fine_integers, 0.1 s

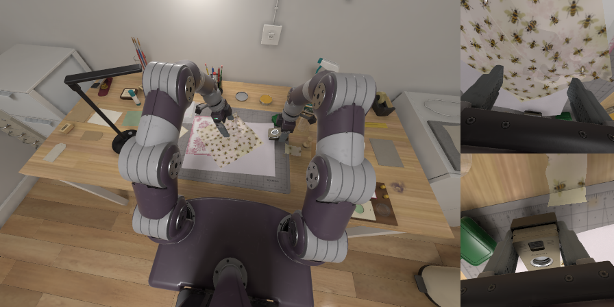R 506 -177 47, 0 -1 -100, -100 3 0, 56. L 503 80 72, -2 -35 -94, 100 -7 0, 94. Base. Camera 9 8 684, 49 6 -87, 13 -99 0
50648,-17712,4717,21806,-22478,104,5604,50293,7959,7239,21009,19624,-3733,9400,0,0,0

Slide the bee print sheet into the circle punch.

50533,-17642,4720,21703,-22567,90,4590,50211,7719,7148,21055,19646,-3571,9400,3,-5,3
